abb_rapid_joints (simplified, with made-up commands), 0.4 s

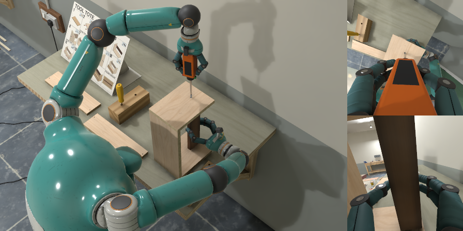R joints 90 23 -123 51 50 75 141, 495 94 151, -23 97 3, 97 24 -8, 53, tips 0 -37 146, 12 33 145, -12 34 146. L joints 145 42 -117 60 -36 98 -17, 476 100 471, 1 -1 -100, 58 -81 2, 35, tips 0 26 144, 12 -26 146, -12 -26 145. Torso joints 487. Base. Camera -169 -907 1605, 32 57 -76, 85 -52 -3
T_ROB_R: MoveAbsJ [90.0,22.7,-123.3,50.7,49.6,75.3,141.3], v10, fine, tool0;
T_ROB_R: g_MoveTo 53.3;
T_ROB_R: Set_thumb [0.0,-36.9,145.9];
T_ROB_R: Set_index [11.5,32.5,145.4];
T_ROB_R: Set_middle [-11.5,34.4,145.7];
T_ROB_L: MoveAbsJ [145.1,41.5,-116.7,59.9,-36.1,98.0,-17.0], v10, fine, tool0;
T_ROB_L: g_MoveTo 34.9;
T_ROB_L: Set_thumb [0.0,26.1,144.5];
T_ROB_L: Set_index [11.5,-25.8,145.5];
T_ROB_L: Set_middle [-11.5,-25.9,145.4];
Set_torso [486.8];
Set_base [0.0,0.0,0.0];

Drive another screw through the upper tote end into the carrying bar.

T_ROB_R: MoveAbsJ [90.5,23.1,-123.2,51.2,49.6,75.3,141.3], v10, fine, tool0;
T_ROB_R: g_MoveTo 38.4;
T_ROB_R: Set_thumb [0.0,2.4,133.1];
T_ROB_R: Set_index [11.5,0.9,133.6];
T_ROB_R: Set_middle [-11.5,2.8,136.3];
T_ROB_L: MoveAbsJ [144.4,42.0,-117.0,62.4,-36.4,96.3,-16.7], v40, fine, tool0;
T_ROB_L: g_MoveTo 19.9;
T_ROB_L: Set_thumb [0.0,-10.5,126.9];
T_ROB_L: Set_index [11.5,2.6,135.5];
T_ROB_L: Set_middle [-11.5,3.3,135.5];
Set_torso [485.7];
Set_base [-0.1,0.1,0.0];
